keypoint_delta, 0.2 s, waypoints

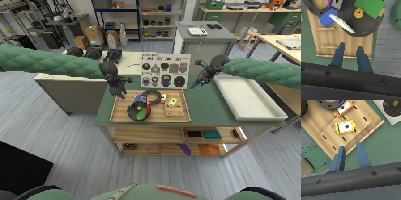R 281 515 584, -36 91 21, 50 0 86, 26. L -165 522 506, 16 97 19, -26 22 -94, 28. Base. Head 0 48. Camera 742, 0 75 66, 100 0 0

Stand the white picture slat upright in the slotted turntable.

R500499500500500500500500500 L519490512498499491477505496 B500500500 E500500
